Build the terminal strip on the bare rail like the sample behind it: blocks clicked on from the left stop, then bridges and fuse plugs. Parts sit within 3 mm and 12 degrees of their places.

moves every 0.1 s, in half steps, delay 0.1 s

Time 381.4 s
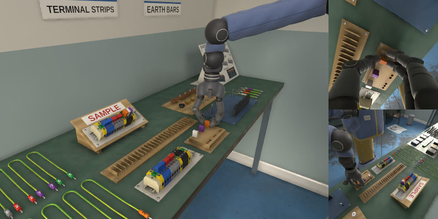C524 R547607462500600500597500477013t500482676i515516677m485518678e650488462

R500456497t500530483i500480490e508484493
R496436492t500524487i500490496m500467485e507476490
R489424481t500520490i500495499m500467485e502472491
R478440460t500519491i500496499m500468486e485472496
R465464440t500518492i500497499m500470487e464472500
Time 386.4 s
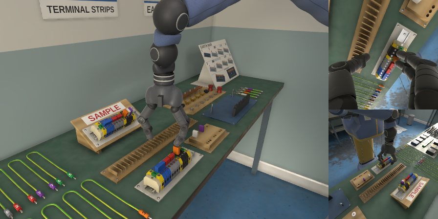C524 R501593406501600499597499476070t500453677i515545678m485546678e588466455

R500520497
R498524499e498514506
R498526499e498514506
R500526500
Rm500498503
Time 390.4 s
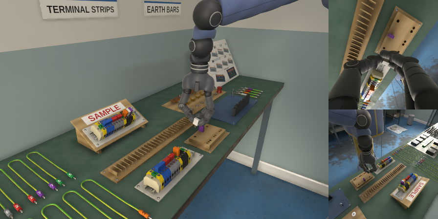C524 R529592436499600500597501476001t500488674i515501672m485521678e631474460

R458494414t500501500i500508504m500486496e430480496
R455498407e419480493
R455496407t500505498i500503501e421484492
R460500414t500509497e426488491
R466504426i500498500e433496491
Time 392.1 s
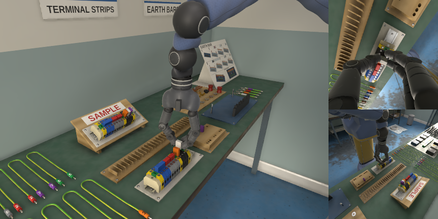C524 R513595404500600499597500476010t500483677i515512677m485518678e597467457

R500500497498498499500m500494498
R500502500496494499500t500504498
R499506502496494499500
R500508500
R500508497t500505499i500499500m500493498
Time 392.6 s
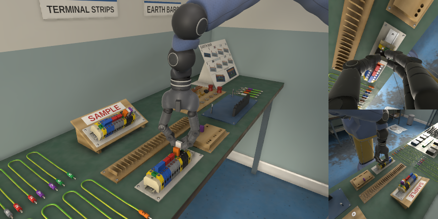C524 R513597404501600497598499479010t500483677i515513677m485518678e598469458

R500508497500500500500t500506498
R501506498i500498499m500492497
R501502498t500505498
hold
Rt500506498i500499500m500491497
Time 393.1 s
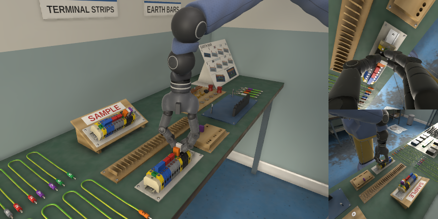C524 R513599404501600497598499479008t500484677i515511676m485518678e597470459

Rt500508497i500498499m500490496
R500502497t500504499i500499500m500495499
R501504496t500499500i500501500m500500501
Rt500498500i500503500m500501500
R501496498t500497500i500504500m500502499
R497478500t500496500i500505500m500503499
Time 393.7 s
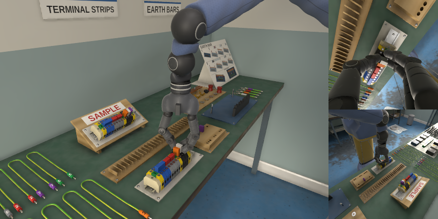C524 R513599404501600497598499479010t500482677i515511676m485520679e597471459

R492458501t500492500i500510501m500508500
R478454506503502500500t500485500i500518502m500515500e499474489
R460464512504504501500t500478500i500525502m500521500e481476485
R455484513504504501500t500479500i500524501m500519500e472488491
R463502512504504501500m500512500
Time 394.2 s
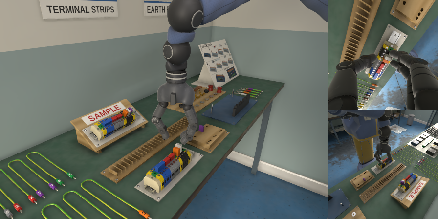C524 R508591406500600498597499478043t500466677i515530678m485534678e596465456

R478514506
R492518501
R498518499
R501518498i500501500
R501524498
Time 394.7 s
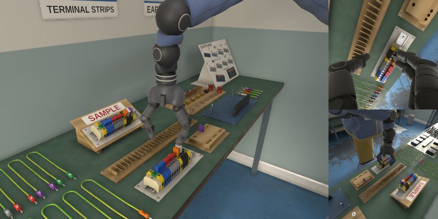C524 R502594408500600499597499476070t500453677i515545678m485545678e590466456

R498526499
R498528499
Rm500500503
Rm500499504
Rm500499505
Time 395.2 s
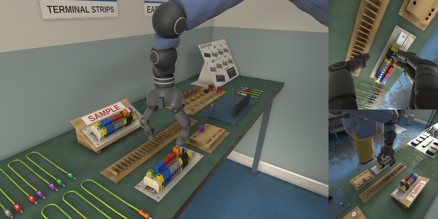C524 R502596408503600498597496476071t500453677i515546678m485547675e588468456

hold
R503512500t500508500i500492500m500492503
R506492502t500512500i500488500m500488503
R515482514t500512500i500488500m500488501e545496507
R530480530t500506500i500490500m500488500e564494509
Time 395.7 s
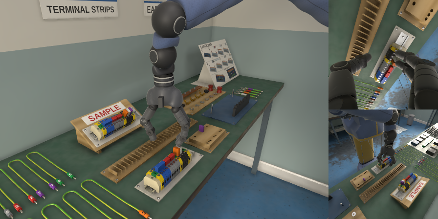C524 R502595409503600498597497476060t500459677i515540678m485543678e589467456

R546482548t500506500i500495500m500495500e582502515
R561490565i500497500m500495500e597514519
R567496574t500504499i500498500m500498500e602522518
R568498575t500511497i500491498m500491498e600524514
R567498577t500501500i500499500m500498500e597524509
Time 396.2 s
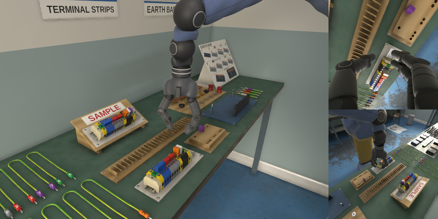C524 R516592424499600499597500476040t500469677i515530678m485532678e612469459

R567498577t500498501e592526505
R565498573e589528503
R562496570e583528501
R552504558e563528500
R536518538e536524502
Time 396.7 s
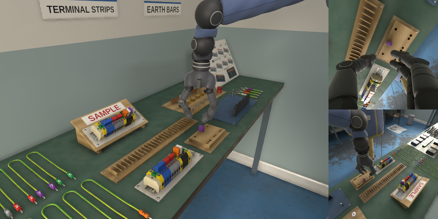C524 R534592446499600499597501476037t500470677i515529678m485529678e638476460

R518530519
R505538506
R501534498
R501518496
R501504496
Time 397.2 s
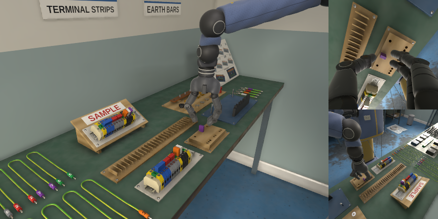C524 R539601452500600500597500476037t500470677i515529678m485529678e642481461

hold
hold
hold
R498514499500498500500t500509500i500492500m500492500
R498530499t500512500i500489500m500488500
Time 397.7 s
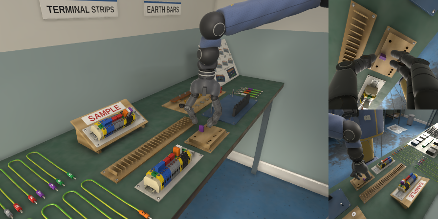C524 R539602452500600500597500476036t500470677i515529678m485529678e642482461

R500528500t500512500i500488500m500488500
R501514498t500505498i500497499m500497499e499506502
Rt500517492i500487495m500487495
R501494496t500527486i500480491m500479490
R500480497t500533482i500475489m500471487
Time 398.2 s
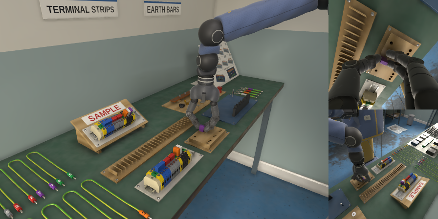C524 R540607452500600500597500477008t500485674i515512675m485519678e640484462

R500462497m500468485
R498440493t500526486i500490496m500465484
R494428485t500522489i500494498m500469487e506472489
R486438469t500519491i500496499m500472489e490468490
R474458452t500516492i500498499m500474489e471474495
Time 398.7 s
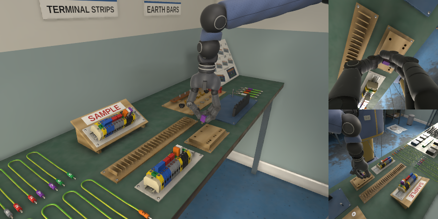C524 R539594450499600500597501477000t500490673i515500671m485522679e642479460

R461480432t500513494i500501500m500476491e452478501
R455492417t500510496i500502501m500478492e439478501
R453498411t500509497i500503502m500480493e432480500
R454498409500502500500t500508497i500503502m500481493e427482499
R454496409t500507497i500504502m500482494e424484497
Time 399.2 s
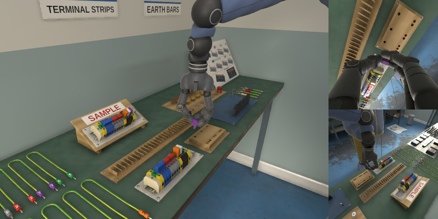C524 R527591430500600501597500477002t500488675i515503673m485521679e627471459

R454498409t500506497i500504501m500484494e422486496
R458500417t500504498i500504501m500486495e429488493
R464504429i500504501e436494494
R477514452t500506498i500502501m500484494e457506500
R487522475t500510496i500499499m500483493e478516506
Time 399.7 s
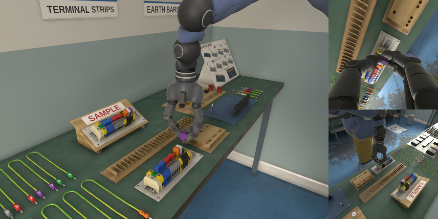C524 R516592408500600501597500476006t500485676i515508674m485520678e604465457

R496516489t500512495i500497499m500482493e492516507
R500506497e504514508
R500500497499500502500i500497499e509508505
Ri500499500
R500498497
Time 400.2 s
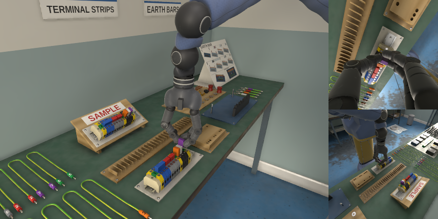C524 R515595406500600500597500476004t500486676i515505673m485519678e600467458

Rt500510496i500501501m500483494
hold
Rt500509497m500484494
R500498497498500499500t500508497i500501500m500485494
R498500499495496491500i500502500
R494504501491490485500t500507497m500487495
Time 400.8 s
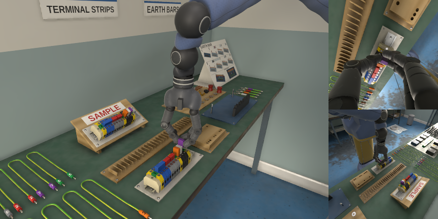C524 R514595406501600499597499476005t500485676i515506674m485519678e600467458

R494508501493492490500i500502501m500486495
R501510498i500500501m500485495
R502510497t500509496i500499500m500484494
R502510497
Rt500509497
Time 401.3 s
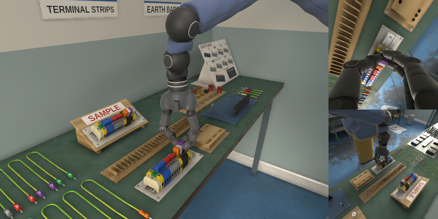C524 R514598407507600495598492481006t500485676i515508675m485519678e596469458

hold
hold
R500504497t500505498m500492497
Rt500500499m500500501
R500500497t500499500i500502500m500501500
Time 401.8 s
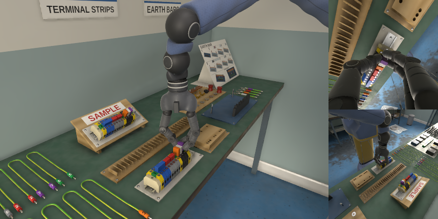C524 R514599407507600495598492481006t500485676i515507675m485519678e595470458

R500492497t500497500i500503500m500502500
R496472499t500496500i500505500m500503499
R488454503503502502500t500491500i500511501m500507499e510474490
R473456509505504506500t500483500i500521502m500517499e506474489
R460470512507506510500t500477501i500528503m500523500
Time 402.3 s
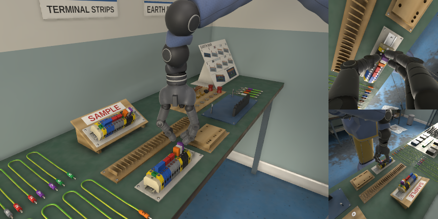C524 R512593408506600496598494480021t500477676i515515675m485526678e596466457

R463494512507506508500t500479500i500526502m500519500
R473512509504504505500t500486500i500517501m500510500
R484518505502502504500m500503500
R496516499i500504500
R500516497
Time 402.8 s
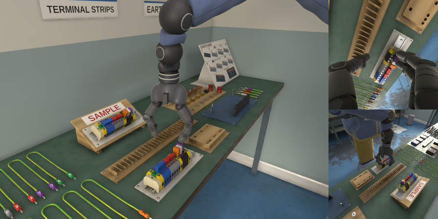C524 R504593411500600499597499476070t500453676i515544678m485546677e594466456

R500524497
R498528499
R498528499m500500502
R498526499m500498503
Rm500497504
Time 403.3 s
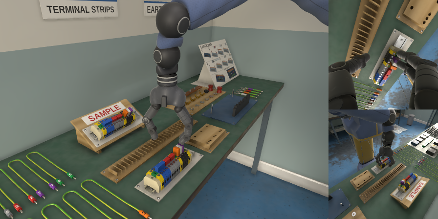C524 R504596411503600498597497476072t500453676i515546678m485549675e591468457

Rm500496505
Rm500495505
R502520497t500495500i500505500m500499505
R502498497t500487500i500514500m500510505e520498503
R501472498t500486500i500514500m500514504e531484499
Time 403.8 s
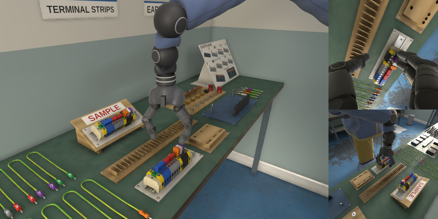C524 R504595411504600497597495476076t500450676i515548678m485549678e590468456

R502438497m500516502e540470493
R504410495t500496500i500504500m500505498e543458487
R501422496m500499497e530464488
R500450497
R498476499
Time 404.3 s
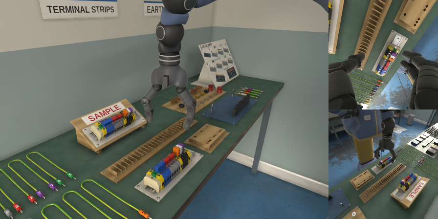C524 R504579411500600500597500476100t500438676i515560678m485561679e598459453

hold
hold
hold
hold
hold
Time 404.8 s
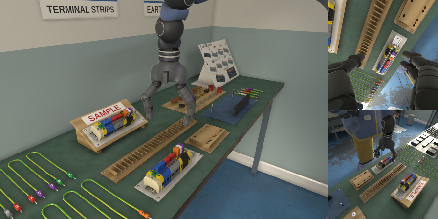C524 R504577411500600499597500476100t500438676i515560678m485560678e599457453

hold
hold
hold
hold
hold
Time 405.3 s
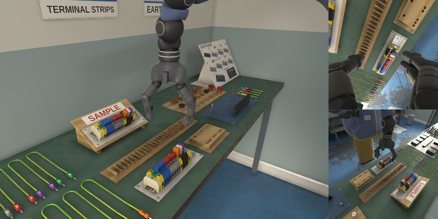C524 R504577411500600499597500476100t500438676i515560678m485560678e599457453

done
